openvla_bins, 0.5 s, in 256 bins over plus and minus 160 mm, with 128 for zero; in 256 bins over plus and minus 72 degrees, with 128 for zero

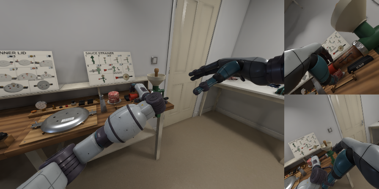R 204 -49 360, -75 37 54, 32 -51 80, 119, tips 21 -13 152, 30 130 154, 6 130 155. L -53 7 674, -48 34 81, 28 93 -23, 58, tips 21 -18 153, 30 -97 155, 6 -97 155. Base. Head -4 23. Camera 1265, 0 -92 -39

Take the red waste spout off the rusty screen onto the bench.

128 128 128 128 128 128 255 128 128 128 128 128 128 128 128 128 128 128 128 128 128 128 87 128 120 128 128 136 128 128 136 128 128 128 128 128 128
